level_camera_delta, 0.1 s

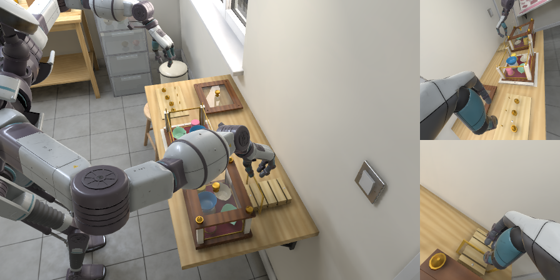R 177 901 764, -1 100 0, 96 1 29, 16, tips 21 40 154, 33 76 155, 9 76 155. L -217 829 1407, 0 100 0, -86 0 51, 19, tips 21 -31 153, 23 -86 155, 9 -55 93. Base. Camera 1067, 1 70 72, 100 -1 0

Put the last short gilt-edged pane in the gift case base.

R503513496499503499499t500500500i500500500m500501500 L500500500500500500499t500500500i500500500m500501499 B500500500
